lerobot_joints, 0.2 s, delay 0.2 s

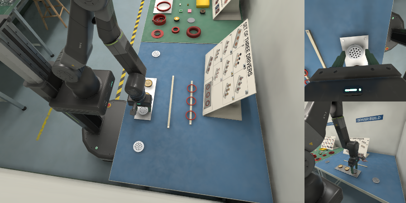R joints 3 43 119 0 17 88, 377 -79 39, 1 0 -100, -100 0 -1, 62. Torso joints 493. Base. Camera 551 -449 840, -14 46 -88, 99 13 -9
{"j1.pos": 2.5, "j2.pos": 43.3, "j3.pos": 119.4, "j4.pos": -0.2, "j5.pos": 16.9, "j6.pos": 87.9, "grip.pos": 56, "t1.pos": 493.5, "forward.pos": 0.0, "left.pos": 0.0, "turn_left.pos": 0.0}

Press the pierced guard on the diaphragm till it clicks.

{"j1.pos": 2.5, "j2.pos": 41.4, "j3.pos": 119.5, "j4.pos": -0.2, "j5.pos": 18.7, "j6.pos": 87.9, "grip.pos": 56, "t1.pos": 493.5, "forward.pos": 0.2, "left.pos": -0.1, "turn_left.pos": 0.0}
